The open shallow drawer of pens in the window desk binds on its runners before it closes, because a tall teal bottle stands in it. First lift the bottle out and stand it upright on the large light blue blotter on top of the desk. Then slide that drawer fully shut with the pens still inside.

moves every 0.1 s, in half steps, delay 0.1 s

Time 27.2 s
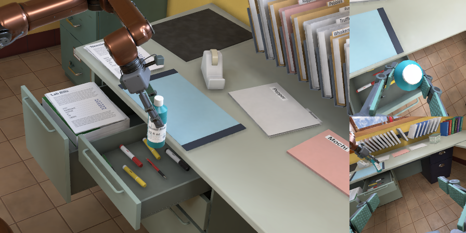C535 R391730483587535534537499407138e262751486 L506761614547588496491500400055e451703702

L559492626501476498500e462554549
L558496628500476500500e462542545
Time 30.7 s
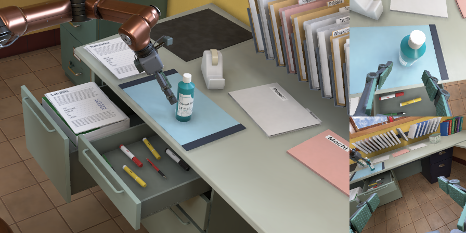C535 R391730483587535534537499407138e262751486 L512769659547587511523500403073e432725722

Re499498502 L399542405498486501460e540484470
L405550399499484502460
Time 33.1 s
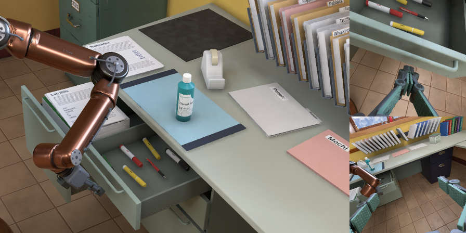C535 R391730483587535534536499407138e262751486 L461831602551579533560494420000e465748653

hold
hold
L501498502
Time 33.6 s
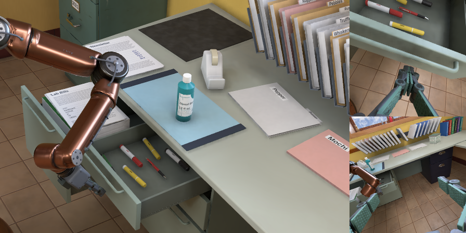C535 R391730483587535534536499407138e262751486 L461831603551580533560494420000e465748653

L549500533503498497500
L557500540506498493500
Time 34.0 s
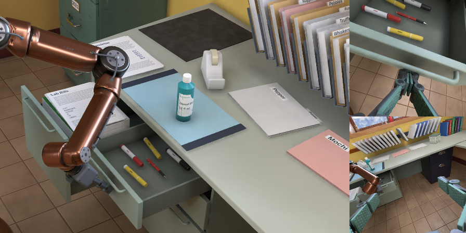C535 R390730483587535534536499407138e262751486 L468832607552578534560495420000e465745657

L594502561517496484500
L598502564517496484500
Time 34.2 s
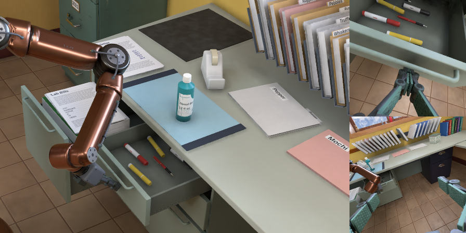C535 R391730483587535534536499407138e262751486 L475832611554575539561496421000e466743659

L600502565517494484500
R500500500 L600500565520494483500
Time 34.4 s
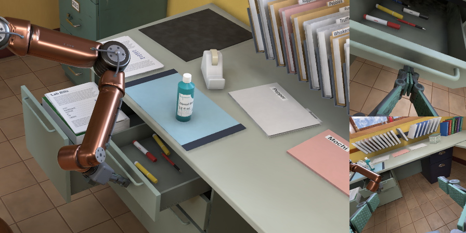C535 R390730483587535534536499407138e262751486 L482832616557570542562497422000e466742660

L600500565520494483500e503488505
L599500567520496483500e501492502
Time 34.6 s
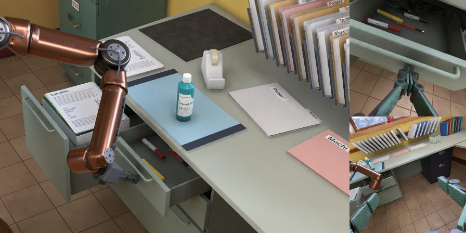C535 R391730483587535534536499407138e262751486 L490833621559566547563499423000e466741662

L599500567520496483500e502492501
L599500567517496484500
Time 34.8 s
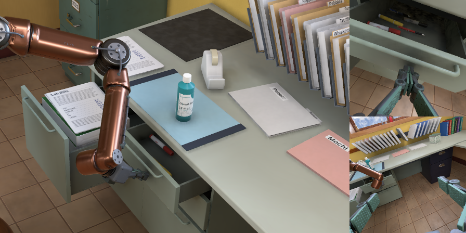C535 R391730483587535534536499407138e262751486 L498833627561560551564500423000e466740662

L599500567517496484500
L598500564515496486500
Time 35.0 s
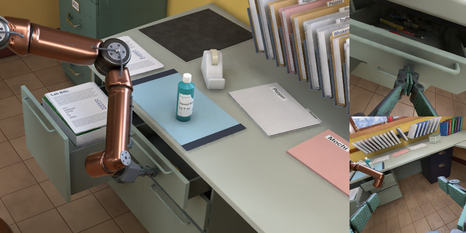C535 R391730483587535534536499407138e262751486 L506833632563555555565501424000e466740662

L591500560
L580498553506498493500
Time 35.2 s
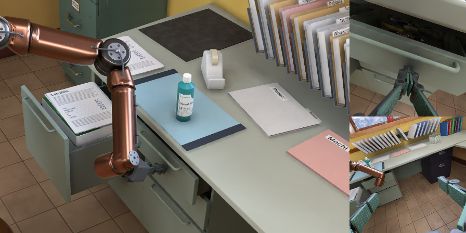C535 R391730483587535534536499407138e262751486 L514833637564550558566502425000e466740662

L563498542
L549498533
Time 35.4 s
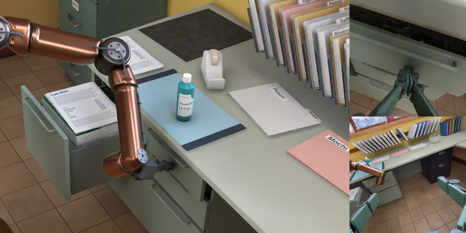C535 R391730483587535534536499407138e262751486 L520833641564549559567502425000e466740663

L538498526
L533498522
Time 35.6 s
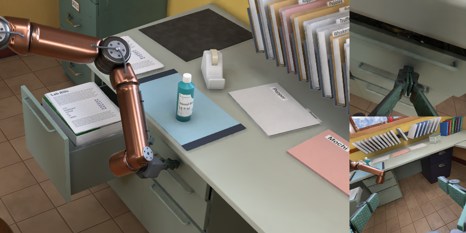C535 R391730483587535534536499407138e262751486 L524833643565548559567502425000e466739664

L525496516
hold
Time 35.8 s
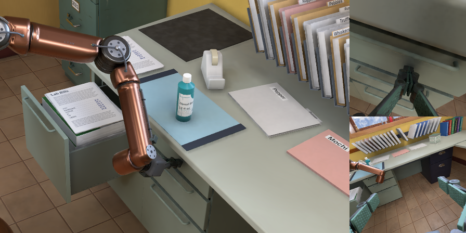C535 R391730483587535534536499407138e262751486 L526833645565548559567502425000e466739664

hold
hold
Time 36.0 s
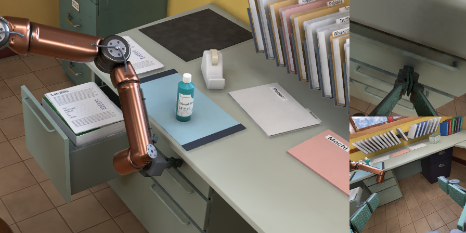C535 R390730483587535534536499407138e262751486 L526833645564549559567502425000e466738665

hold
hold
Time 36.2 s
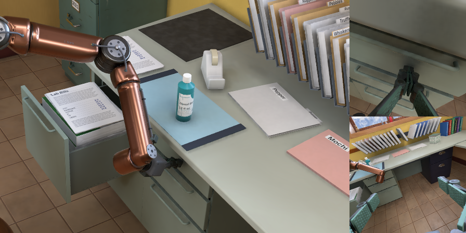C535 R390730483587535534536499407138e262751486 L526833645564549559567502425000e466738665

L495494494501500498540
L478488481501500498540
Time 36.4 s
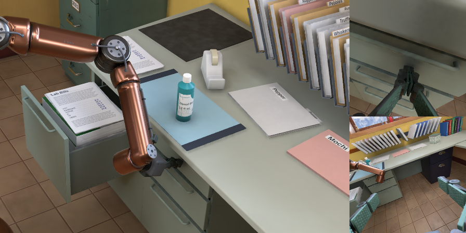C535 R390730483587535534536499407138e262751486 L526833645564549559567502425000e466738665

L453482461501500498540
L429482443500500500540
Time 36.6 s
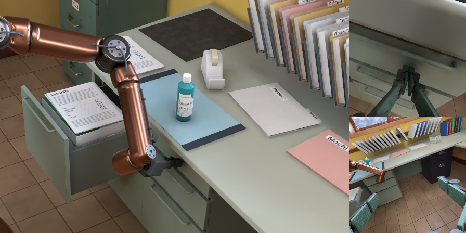C535 R391730483587535534537499407138e262751486 L525832644565548559567502426006e466738665

L423482437500500500540e505504468
L428482441500500500540e510496459
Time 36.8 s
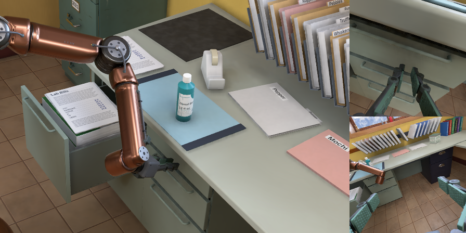C535 R391730483587535534537499407138e263751486 L520831640565548559567502425019e466738664

L441484453502500499540e510494459
L454488464502500501540e508494465
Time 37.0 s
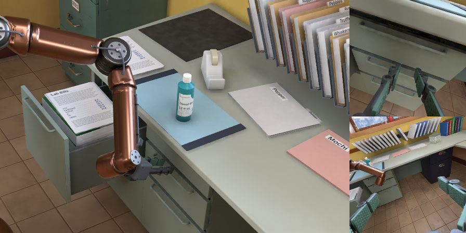C535 R391730483587535534536499407138e262751486 L512829634565548559566502425041e467738661

L473494479502498501540e505496476
L488496490500498500540
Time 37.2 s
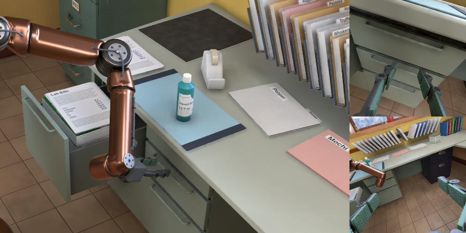C535 R391730483587535534536499407138e262751486 L509828631565548559566502425059e467738658

L496498499500498500540
L500500500500500500540
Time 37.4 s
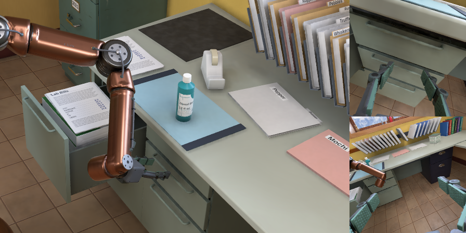C535 R391730483587535534536499407138e262751486 L508828630565548559567502425073e468737656

L500500500500500500540
L500498500500500500540
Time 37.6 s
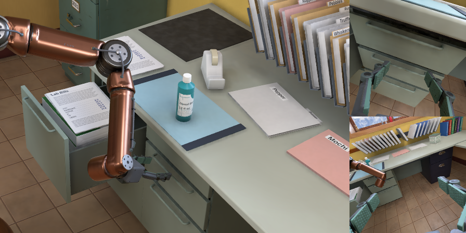C535 R391730483587535534536499407138e262751486 L508828630565548559567502425095e468737656

L499498502500500500538
hold
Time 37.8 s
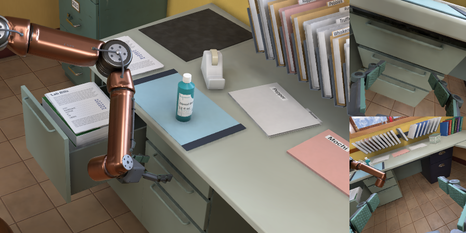C535 R391730483587535534536499407138e262751486 L508828630565548559567502425113e468738656

hold
L500500500
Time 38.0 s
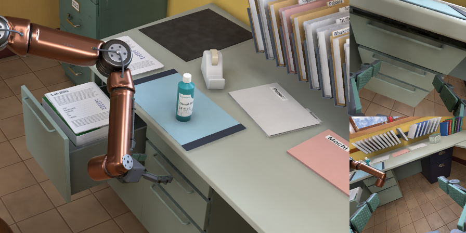C535 R391730483587535534536499407138e262751486 L508828630565548559567502425131e468737656

hold
hold
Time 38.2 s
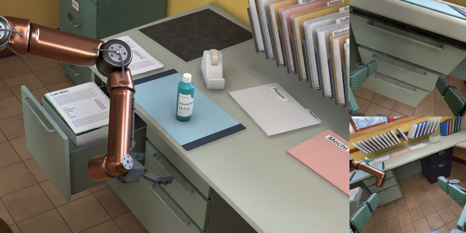C535 R391730483587535534536499407138e262751486 L508828630565548559567502425138e468737656

hold
hold
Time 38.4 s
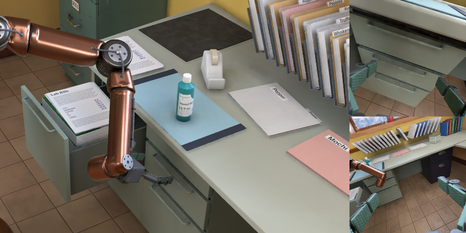C535 R391730483587535534536499407138e262751486 L508828630565548559567502425138e468737656

hold
hold
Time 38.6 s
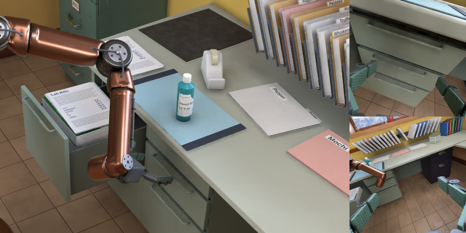C535 R391730483587535534536499407138e262751486 L508828630565548559567502425138e468737656

hold
hold
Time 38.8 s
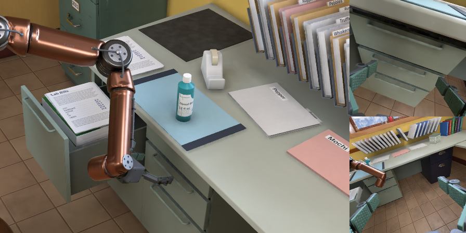C535 R391730483587535534536499407138e262751486 L508828630565548559567502425138e468737656

done
